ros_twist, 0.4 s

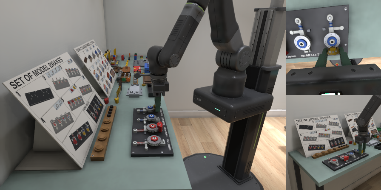R 445 -31 40, 0 0 -100, -41 -91 0, 32. Base. Camera 825 612 405, -40 -83 -38, -90 43 0

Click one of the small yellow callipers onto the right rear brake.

twist: {linear: {x: 0.000, y: 0.000, z: -0.007}, angular: {x: 0.00, y: 0.00, z: 0.00}}
gripper: {position: 0.047}
cmd_vel: {linear: {x: 0.000, y: 0.000}, angular: {z: 0.000}}
